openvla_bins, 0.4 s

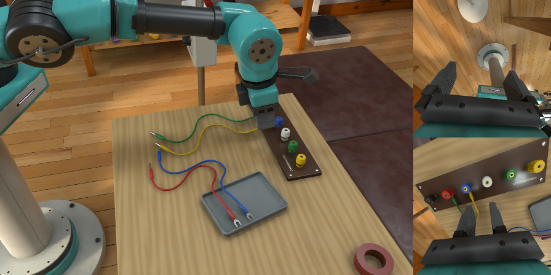R 125 -44 780, 19 70 68, 11 68 -73, 30. L -209 -320 971, 1 73 68, -23 66 -71, 94. Camera 562, -1 -73 -68

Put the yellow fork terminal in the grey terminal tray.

133 119 140 128 119 114 81 128 128 128 128 128 128 255
